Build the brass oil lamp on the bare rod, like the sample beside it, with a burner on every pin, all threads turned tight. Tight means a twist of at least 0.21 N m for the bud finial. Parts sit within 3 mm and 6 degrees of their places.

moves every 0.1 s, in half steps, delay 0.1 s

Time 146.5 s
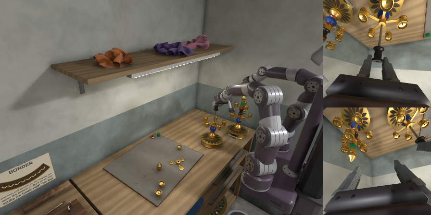C526 R633618562465579551417500444094e691574475 L594634545487570571402500482031e613576439

hold
L501498498
hold
hold
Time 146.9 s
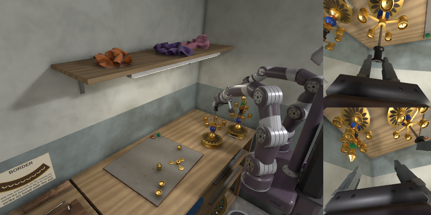C526 R633618562465579551417500444094e691574475 L594634545487570571402500482031e613576439

L499516497
L499538497
L499560497
L501572498
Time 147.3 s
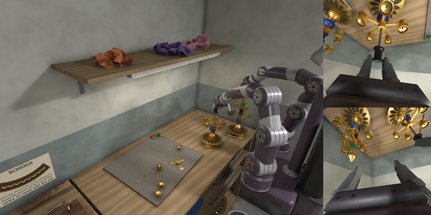C526 R633618562465579551417500444094e691574475 L594641545487570571402500482031e613577441

L501574498e497508528
L499566497e495508527
L500548496e496508521
L500530496e499508513
